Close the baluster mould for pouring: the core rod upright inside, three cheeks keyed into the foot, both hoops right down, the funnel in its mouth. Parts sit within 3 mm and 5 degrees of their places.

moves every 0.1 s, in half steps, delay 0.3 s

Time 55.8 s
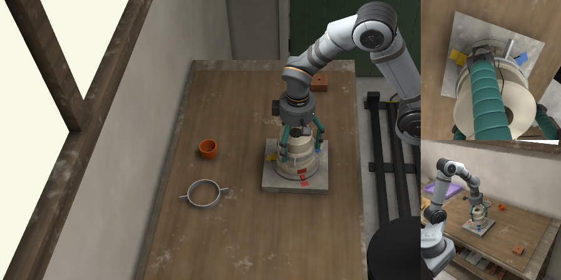C547 R532789502499600500562501579113e573673488

R500514500
R500508500
hold
hold
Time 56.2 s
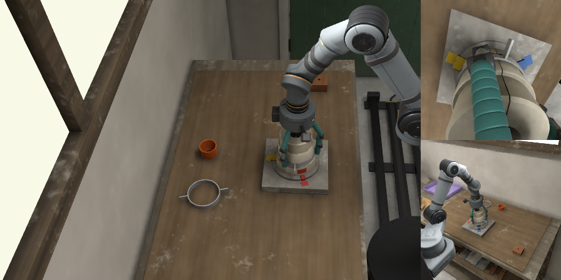C547 R532795502499600500562501578114e569676489

R498500501500500500500
hold
hold
hold
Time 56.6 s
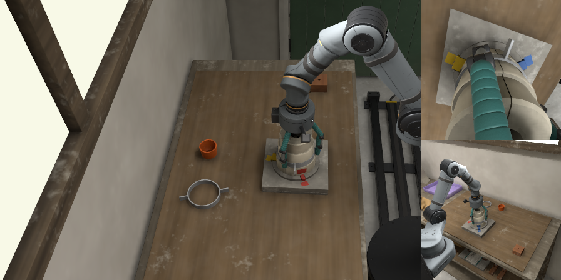C547 R532795502500600500562500579114e569676489

hold
hold
hold
hold
R500500500500500500514
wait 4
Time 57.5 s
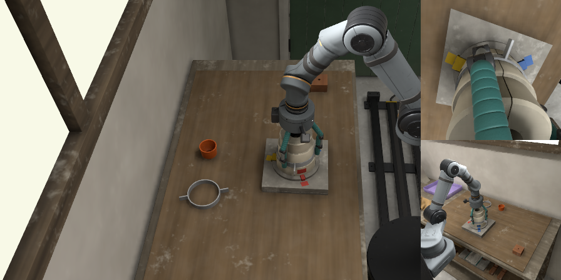C547 R532795502500600500562500579114e569676489

R500496500
R500490500
R500474500
R500452500
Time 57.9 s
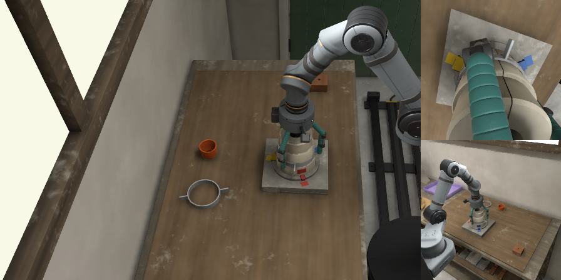C547 R532795502500600500562500578128e569676489

R502434499
R502422499498500501500
R501416502
R500416500
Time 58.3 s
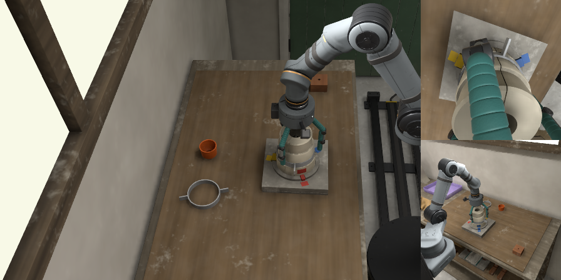C547 R532789502499600500562500579128e573673488

R491426497499504503500
R476440492497506507500
R451462487494512513500
R425484480491518523500
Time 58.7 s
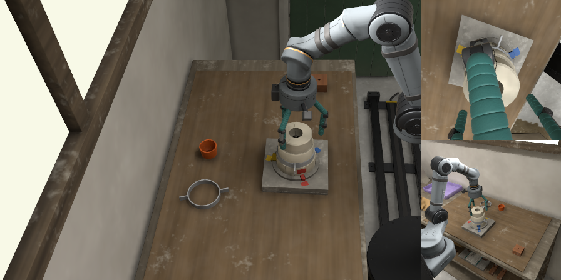C547 R532771502498600500562501579128e582668486

R406504473486522530500
R395514471484526534500
R391522469482526535500
R394532469479524538500
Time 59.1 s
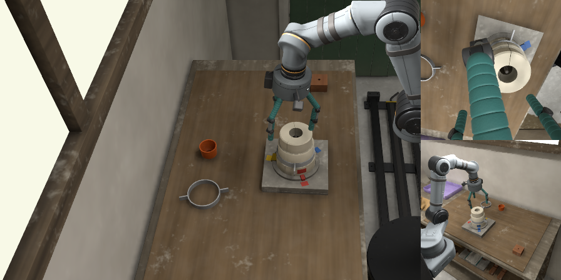C547 R522762499488599497568511572128e584667485

R399540470478524536500
R408546476477524534500e457538497
R411550477477522534500e458558487
R414552478477522534500e461580485
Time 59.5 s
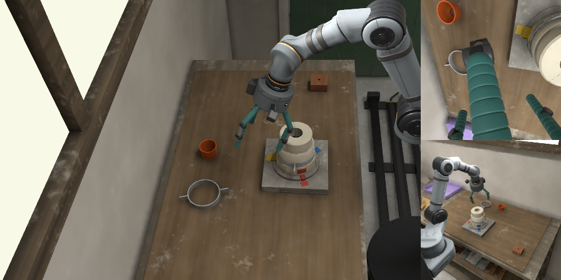C547 R499767492463592489574537556128e577671486

R416556481478520531500e466590489
R421558485480518528500
R429558487484514523500
R445552488489510517500
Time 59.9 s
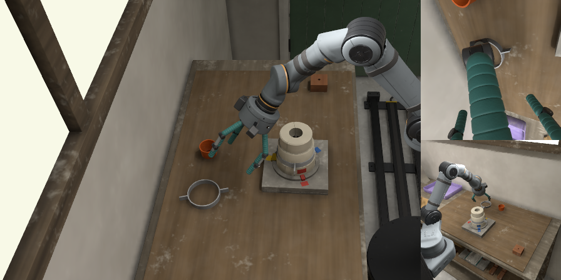C547 R480778486441578481571562534128e567683484

R463544491495506510500
R478530495
R489518498
R494510499
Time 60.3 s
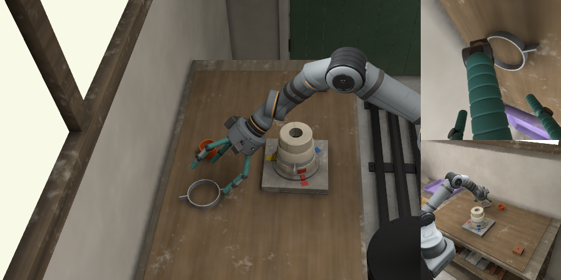C547 R465791483428566479563575519128e559702484

R500504500
hold
hold
R497512502
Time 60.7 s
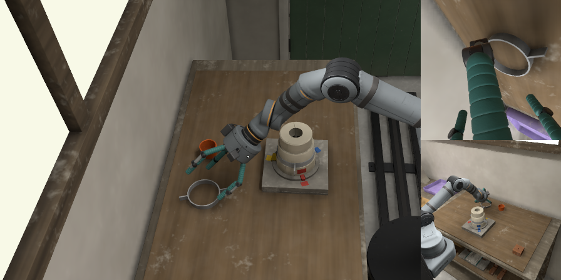C547 R461795482426564479562576518128e557707483

R491524501
R483534499
R477538498
R472536494
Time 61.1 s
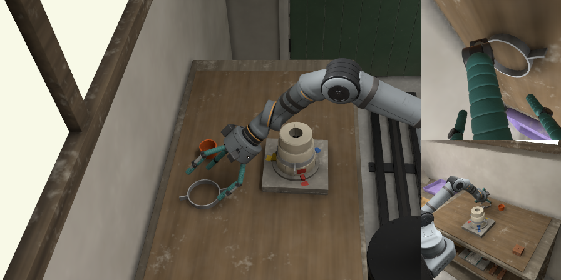C547 R461796482426564479562576518128e557708483

R471528493
R477520494
R483516497500500500460
R491508497498500501460
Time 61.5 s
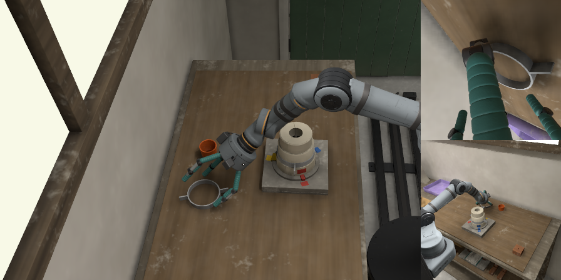C547 R457804482427565479562576518128e552716484

R494504499500500500460
R497502499500500500460
R498502497500500500460
R500502500500500500460
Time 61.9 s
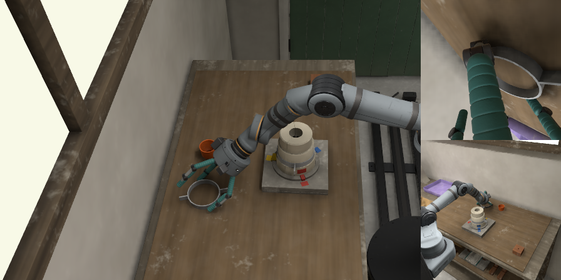C547 R453808480427565479562576517124e549720484

R500502500500500500460
hold
hold
hold
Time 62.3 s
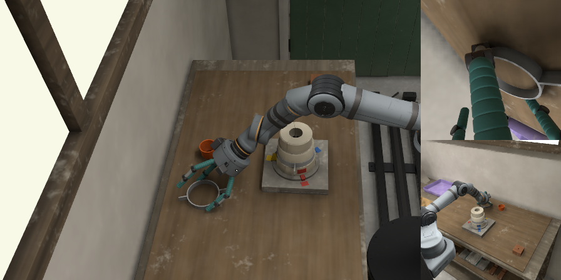C547 R452808480427565479562576517119e549720484

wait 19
R500490500
R500476500
R500448500
R506428501
R517416503500502500500
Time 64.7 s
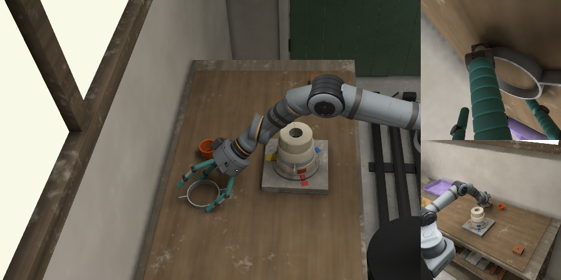C547 R452807480427565479562576518119e549719484

R530414509500504500500
R548416514500508500500
R563422519499510498500
R571426521501510497500
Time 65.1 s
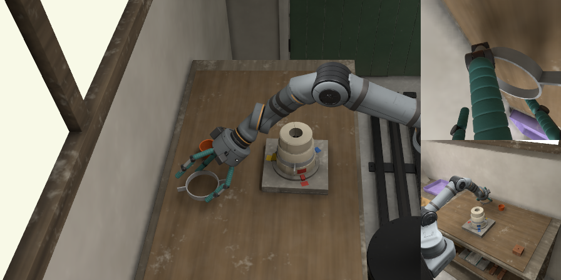C547 R454794481426564480562576517119e552708483

R575430523501510497500
R575430523499512498500
R576432522499512498500
R579438522501510497500
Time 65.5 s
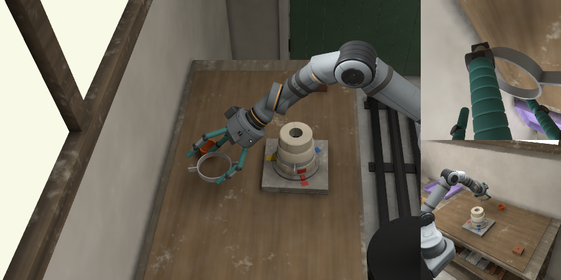C547 R466776485425565485563576513119e565691480

R581446526502510499500
R585464528500512500500
R590482527499512498500
R595498529499512498500
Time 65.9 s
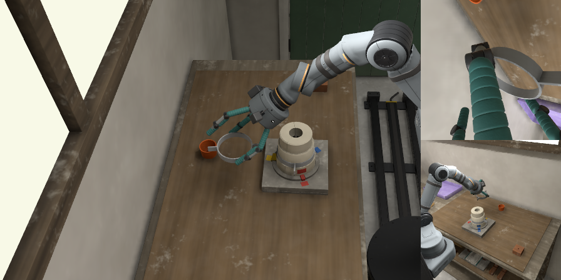C547 R483761489424565491564576507119e582678477

R598512529500512500500
R598518529500512500500
R593518530500512500500
R577520526502510499500
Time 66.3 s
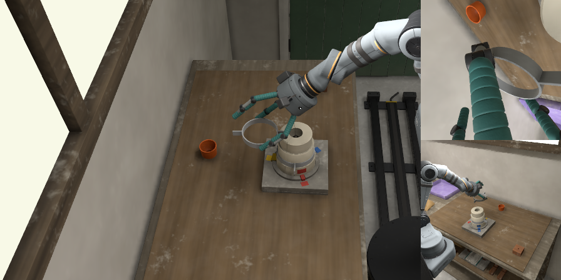C547 R502756495424564498564576501119e598671474

R557522518501506497500
R533520510499504498500
R514514507
R505508504
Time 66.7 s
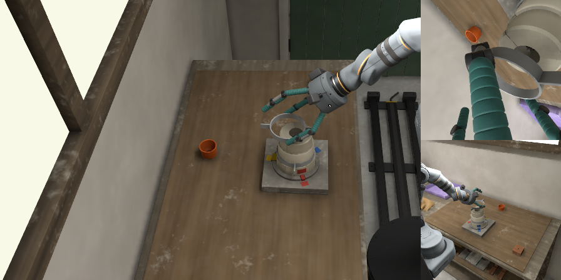C547 R522760501423563504563577496119e610669473

hold
R502500499
hold
hold
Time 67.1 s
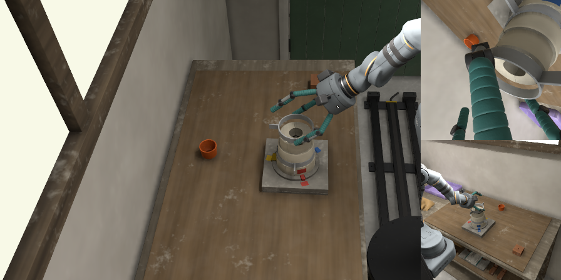C547 R527763503423564505564577494119e611670474

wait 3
R499504498
R498508497
R499512498
R502516499
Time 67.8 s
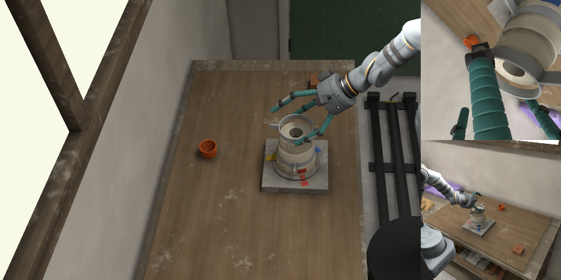C547 R527763503423564505564577494119e611670474

R502518499
R500518500
R500518500
R500518500
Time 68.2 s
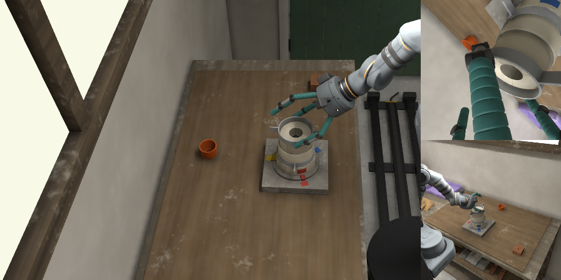C547 R527766502423564505564577494119e610671475

R501518502
R501518502
R500518500
R500516500
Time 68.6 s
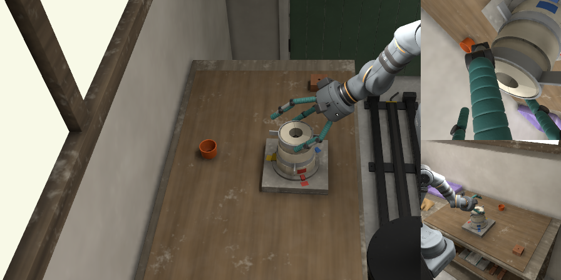C547 R526770502423564505564577494119e607673478

R502512499
R502510499
R500506500
hold
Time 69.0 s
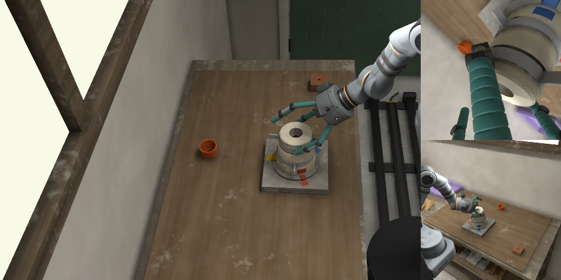C547 R527774502423564505564577494119e605675480

hold
R500502500500500500514
hold
hold
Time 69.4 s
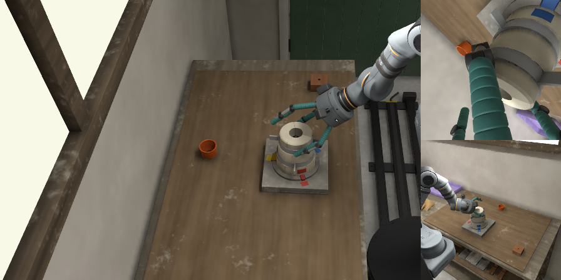C547 R527775502423564506564577495119e605675480

hold
hold
hold
hold
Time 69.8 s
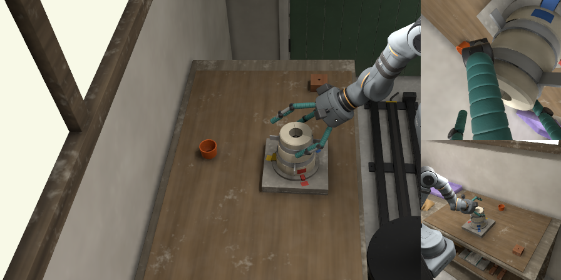C547 R527775502423564506564577495128e604675480

R504492499
R512480500
R521464499
R527450497
R526442500
R520444501499500498464
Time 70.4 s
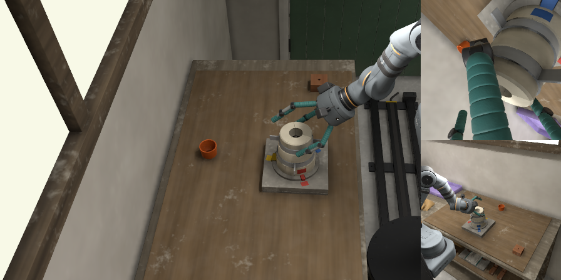C547 R528773502423564506564577495128e606674479

R493460507
R460480516500502500500
R427502524
R408516527500502500500
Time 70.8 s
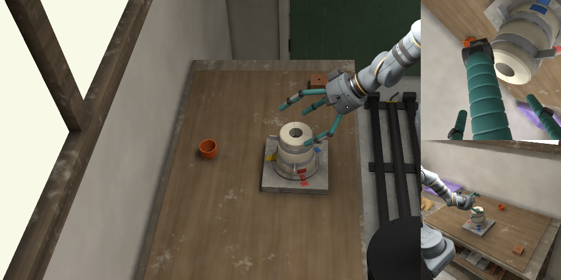C547 R533761502423564506564577494127e616668472

R400524530500504500500
R401530531
R403538530501504502500
R407548530501504502500
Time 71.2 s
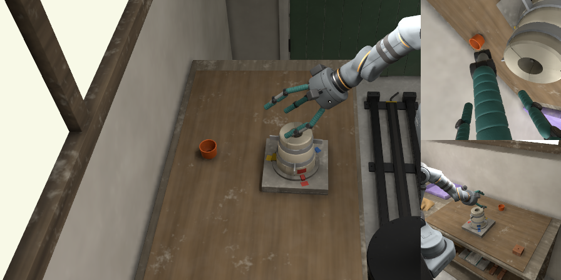C547 R519761507424565507564576494097e606670475

R412556526499504503500
R414562525499504503500
R415564527501504502500
R418564525501504502500
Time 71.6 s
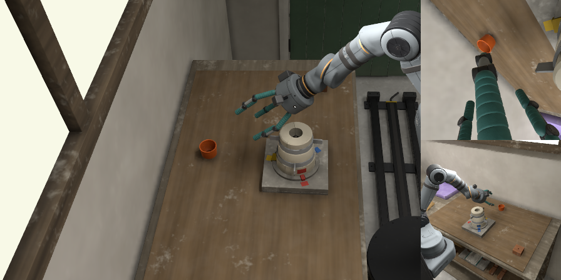C547 R498769513425565509565576492092e588679483

R428558521501504502500
R442548517501504502500
R462534511
R480520506
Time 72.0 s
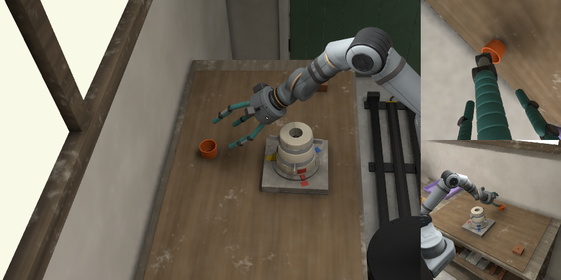C547 R480784519425565511565576490092e571693490

R492508503
hold
hold
R496508501
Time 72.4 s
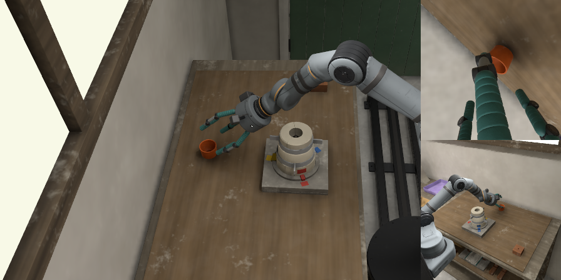C547 R470792522425565512564576489092e563702492

R492518503
R487528506
R482534509
R479532509
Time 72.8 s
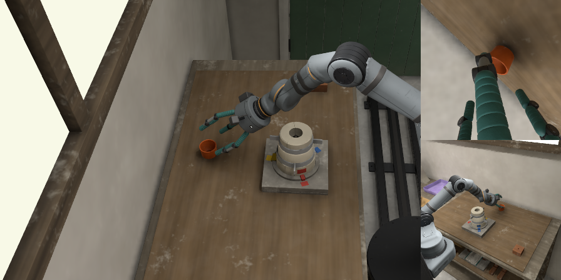C547 R470793522425565512564576489092e563703492

R477528505
R476524504
R476522504
R482516505
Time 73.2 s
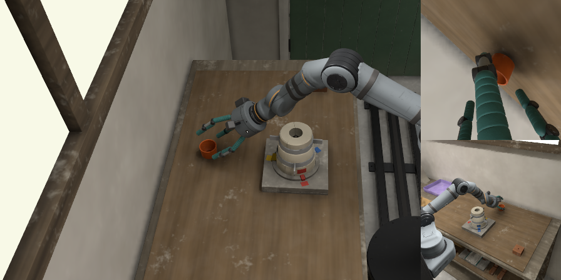C547 R466799523425565512564576489092e559710494

R485512503500500500460
R491508501500500500460
R496504501500500500460
R498500501500500500460
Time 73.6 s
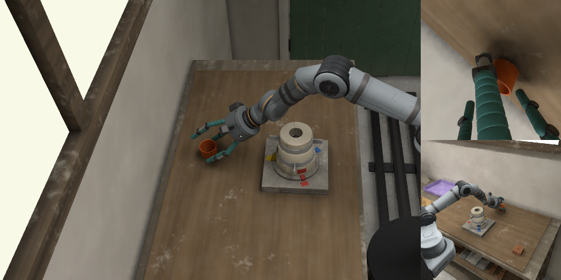C547 R461804524425565512564576489092e555715495

R500500500500500500460
R500500500500500500460
R500500500500500500460
R500500500500500500460
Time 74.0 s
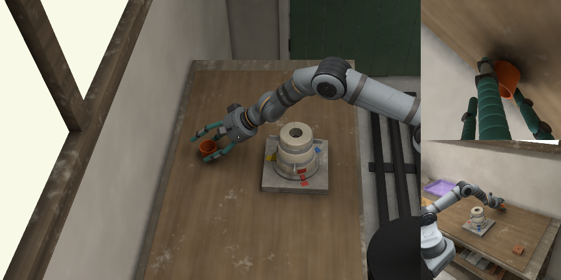C547 R460805524425565512564576489071e554716496

R500500500500500500460
hold
hold
hold
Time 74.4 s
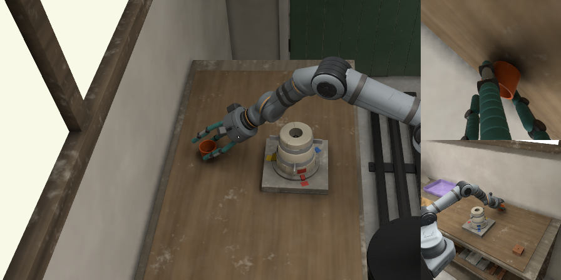C547 R460805524425565512564576489062e554716496

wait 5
R500492500
R502482499
R508466497
R514452496
R529438490500498500500
R545428485
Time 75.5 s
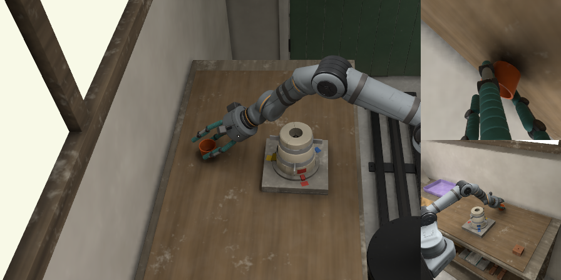C547 R460803524425565512564576489062e554715496

R561422479500498500500
R568420477499496498500
R570420476499496498500
R570422476499496498500
